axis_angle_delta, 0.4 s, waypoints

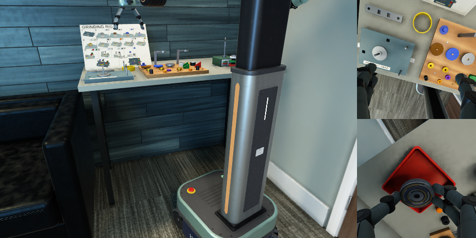R 294 -497 912, 9 -8 -99, 65 76 0, 49, tips 0 -34 145, 12 33 146, -12 33 147. L 563 239 1105, 0 0 -100, 0 -100 0, 126, tips 0 75 145, 12 -74 147, -12 -74 147. Base. Camera -677 709 1124, 78 -49 -39, -53 -85 -1

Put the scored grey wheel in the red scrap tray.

right position: -0.1 0.1 -3.2; rotation: -0.88 -0.45 0.14 0.1; gripper: 3.5; thumb: 0.0 1.7 -0.4; index: 0.0 -1.3 -0.2; middle: 0.0 -1.3 -0.2
left position: 0.0 0.0 0.0; rotation: -0.86 -0.51 -0.03 0.1
base: 0.0 0.0 0.0
